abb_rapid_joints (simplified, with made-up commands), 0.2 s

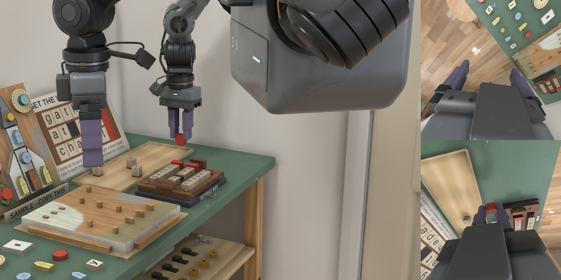R joints 44 119 -99 108 -36 6 -152, 94 -652 93, 0 0 -100, -78 62 0, 27. L joints 138 -7 -122 119 -35 26 -146, 317 -46 268, 0 0 -100, 0 -100 0, 94. Torso joints 592. Base. Camera 319 927 587, -18 -94 -31, -98 19 0
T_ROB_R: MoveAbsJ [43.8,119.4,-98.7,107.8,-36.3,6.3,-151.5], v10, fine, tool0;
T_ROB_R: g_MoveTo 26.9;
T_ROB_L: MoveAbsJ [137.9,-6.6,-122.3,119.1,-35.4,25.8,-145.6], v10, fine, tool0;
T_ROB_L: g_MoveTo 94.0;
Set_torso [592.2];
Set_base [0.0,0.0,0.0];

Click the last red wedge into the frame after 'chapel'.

T_ROB_R: MoveAbsJ [44.0,123.5,-101.9,118.3,-33.8,0.2,-149.4], v300, fine, tool0;
T_ROB_R: g_MoveTo 0.4;
T_ROB_L: MoveAbsJ [138.0,-6.5,-122.2,119.1,-35.4,26.0,-145.6], v10, fine, tool0;
Set_torso [590.9];
Set_base [0.0,0.1,0.0];
